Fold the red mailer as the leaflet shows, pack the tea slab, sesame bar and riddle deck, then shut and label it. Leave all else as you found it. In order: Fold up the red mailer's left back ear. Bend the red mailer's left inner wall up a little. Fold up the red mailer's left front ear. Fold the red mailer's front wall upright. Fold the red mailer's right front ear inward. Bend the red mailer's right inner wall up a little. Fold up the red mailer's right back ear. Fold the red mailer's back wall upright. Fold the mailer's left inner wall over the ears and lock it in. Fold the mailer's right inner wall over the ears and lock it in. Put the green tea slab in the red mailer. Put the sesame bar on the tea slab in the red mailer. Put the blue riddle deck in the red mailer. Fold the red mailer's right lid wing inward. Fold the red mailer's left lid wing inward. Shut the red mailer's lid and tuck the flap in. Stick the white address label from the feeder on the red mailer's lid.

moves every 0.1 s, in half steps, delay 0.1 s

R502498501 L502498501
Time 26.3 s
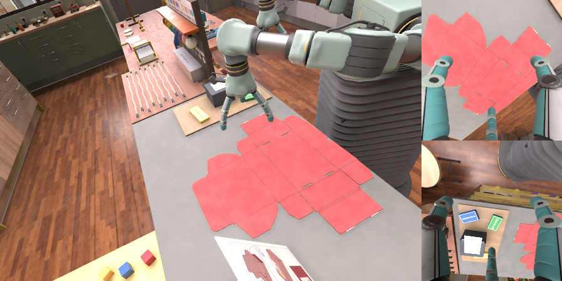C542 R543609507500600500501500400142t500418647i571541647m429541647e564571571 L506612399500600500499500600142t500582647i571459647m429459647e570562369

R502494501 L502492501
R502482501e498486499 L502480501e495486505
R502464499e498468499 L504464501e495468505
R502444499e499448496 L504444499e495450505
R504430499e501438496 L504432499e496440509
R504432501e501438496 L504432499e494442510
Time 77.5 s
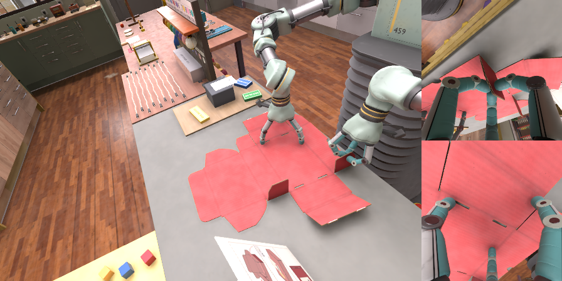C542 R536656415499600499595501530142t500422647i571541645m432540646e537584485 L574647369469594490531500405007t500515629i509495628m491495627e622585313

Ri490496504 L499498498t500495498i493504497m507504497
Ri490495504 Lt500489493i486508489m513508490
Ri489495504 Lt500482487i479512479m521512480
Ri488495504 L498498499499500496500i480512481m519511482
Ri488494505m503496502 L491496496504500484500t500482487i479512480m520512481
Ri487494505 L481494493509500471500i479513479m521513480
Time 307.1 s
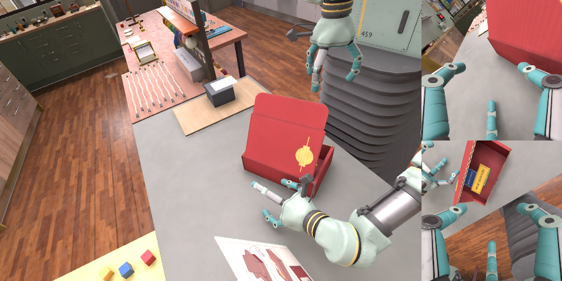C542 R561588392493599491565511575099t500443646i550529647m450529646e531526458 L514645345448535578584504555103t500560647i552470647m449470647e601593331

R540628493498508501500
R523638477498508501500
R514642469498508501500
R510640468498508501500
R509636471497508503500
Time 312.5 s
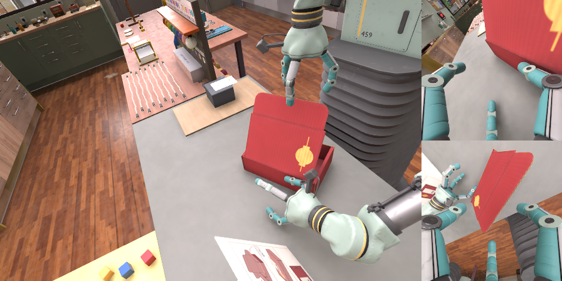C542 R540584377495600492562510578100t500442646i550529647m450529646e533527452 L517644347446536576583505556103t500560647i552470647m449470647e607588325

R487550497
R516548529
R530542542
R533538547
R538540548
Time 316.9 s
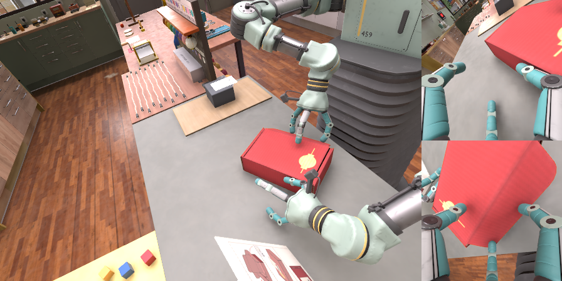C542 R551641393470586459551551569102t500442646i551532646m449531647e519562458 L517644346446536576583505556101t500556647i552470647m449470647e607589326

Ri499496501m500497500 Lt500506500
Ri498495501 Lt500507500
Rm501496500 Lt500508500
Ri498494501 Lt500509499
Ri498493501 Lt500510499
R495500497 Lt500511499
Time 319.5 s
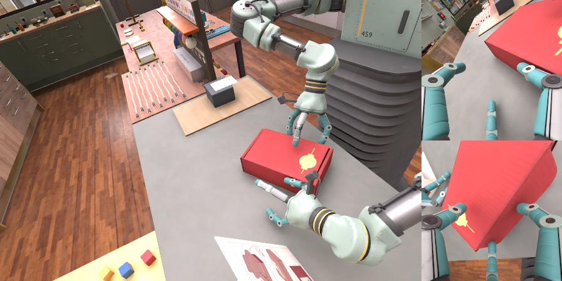C542 R548639389469586459552551568101t500442646i550529646m449531647e519561458 L517643345446536576583506556102t500559646i552470647m449470647e606589326

Rm505488500 Lt500518497
R495498495
R499496502i496492501m506488500 Lt500518497
R504496507498500501500
R508496512502500499500i496493501 Lt500518497
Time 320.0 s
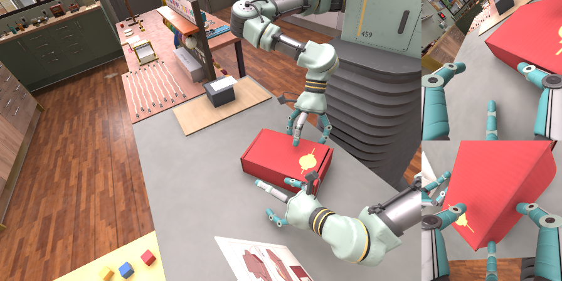C542 R548639389470586458551552569100t500442646i550527646m449529646e519561458 L517644345446536576583506556103t500559646i552470647m449470647e606589326

R508488514507500496500i497496500m504491500
R505474511514498490500i497498500 Lt500515498
R502458508519498487500t500499500i499500500m503494500 Lt500512499
R499446502522500484500i501501501m502496501 Lt500509499
R498440501522500484500t500498500i503504500m499499501e506450507 Lt500504499
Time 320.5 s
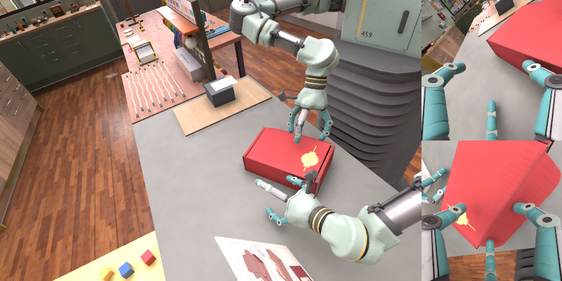C542 R550637392473589463552546572095t500442646i548524647m451524646e519558459 L517644346446536576583505556108t500568646i552470647m449470647e606589326

R497438497522500484500i504505500m497501501e507450504 Lt500499500
R495436495521500484500t500498500i504505499m496502500e511452501 Lt500496501
R494438491521500484500i503504499m495503500 Lt500494501
R491438490519500487500t500498500i503503499m495504499 Lt500491501
R491438488519500487500m495505499 Lt500491501
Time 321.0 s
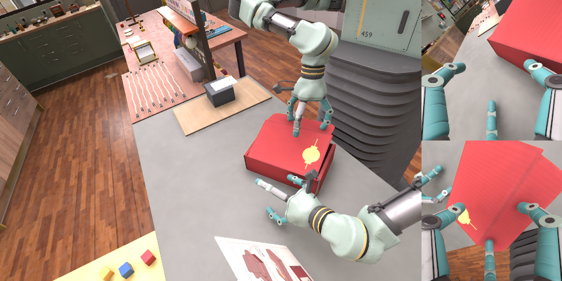C542 R549625391485596478557527578102t500439646i552529647m449523647e521548460 L517644346446536576583505556109t500569646i552470647m449470647e607589325

R494440491519500487500t500498500i502501500m498507499
R497444497519500485500m500506500
R501454502517500487500 Lt500499500
R501470504
hold
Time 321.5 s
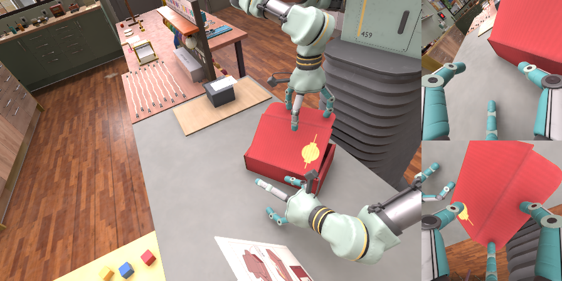C542 R548614389494599491558510581110t500437647i555531646m445531647e524541458 L517644346446536576583505556103t500560647i552470647m449470647e607589325

R503494503
hold
hold
R512498522496500501500 L505496509500498500500
R522498542493498504500 L508496514500496500500
R530500556491496506500 L511496518500494500500
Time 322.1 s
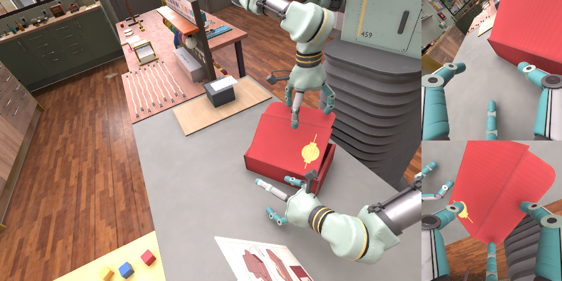C542 R548612390496600494558507581110t500437647i555531646m445531647e524540457 L517644347446536576583505556103t500560647i552470647m449470647e607589325

R530502558489496507500 L513494519
R521512540 L510494514500496500500
R510518520 L506496509
R502518506
hold
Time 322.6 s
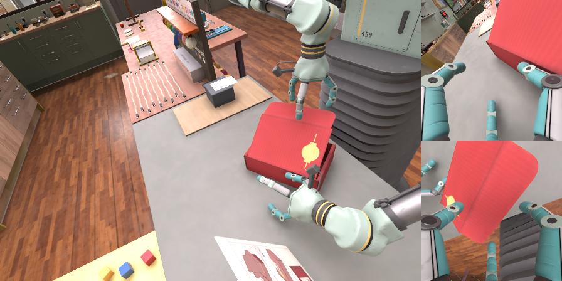C542 R553614398492599488556514581110t500437647i555531646m445531647e522540464 L519643349444536575581505559103t500560647i552470647m449470647e611587322

hold
hold
hold
R498496501
R495496495
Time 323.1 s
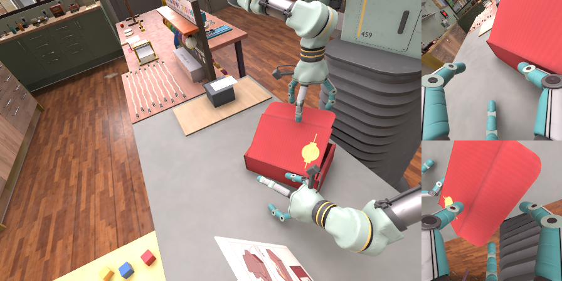C542 R552615398492599488556514581110t500437647i555531646m445531647e521541464 L519644349444536575581505559103t500560647i552470647m449470647e611587322

R492498492
R491502490
R493508489
R494514491
R494520493
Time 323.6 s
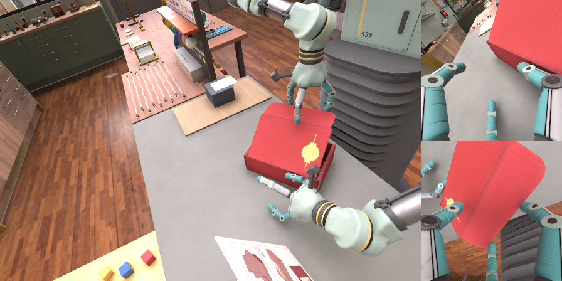C542 R551616396493599488557514581111t500437647i555533646m446533647e522542463 L519644349444536575581505559103t500559647i552470647m449470647e611587322

R495524495499498502500
R496528495495500504500m500498500
R497528497493500504500i499497501m500497500 L502496506
R498520499493500504500 Lt500503500
Ri499496501
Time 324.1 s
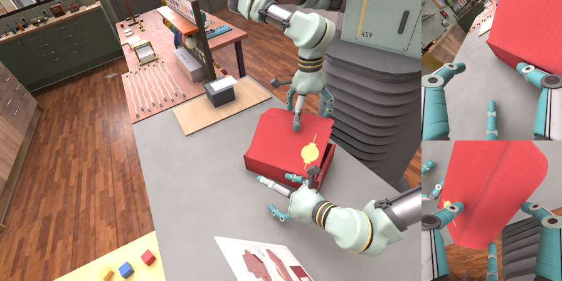C542 R550621395491599487556516581112t500437647i555534646m446533646e521545461 L519644349444536575581505559102t500558647i552470647m449470647e611587322

Ri499495500m500496500 Lt500504499
R500500500
Lt500505499
Ri499495500
Ri498495501m499496500 Lt500506500
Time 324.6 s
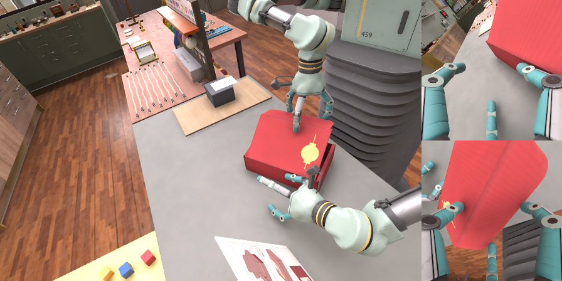C542 R550622395491599486556517581111t500437647i555533646m446532646e521546461 L518644349444536575581505559102t500558646i552470647m449470647e611587322

hold
Lt500507500
hold
R500500500497500503500
R498506501489500507500m500497501 Lt500507499
R498512499482500511500
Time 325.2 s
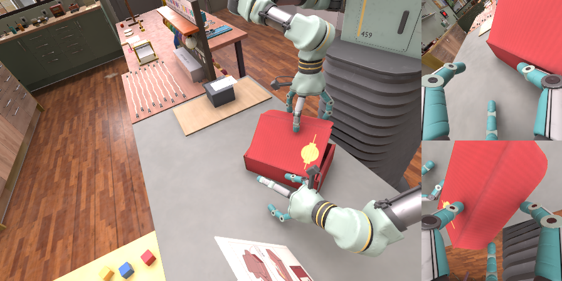C542 R550622395490598486556517581110t500437647i555532647m445531646e521546461 L518644349444536575581505559102t500559647i552470647m449470647e611587322

R495518497477500515500 Lt500508499
R495520495478500516500i498495500
R494522491479500514500m500497500
R492520488483500513500
R490520486486500508500
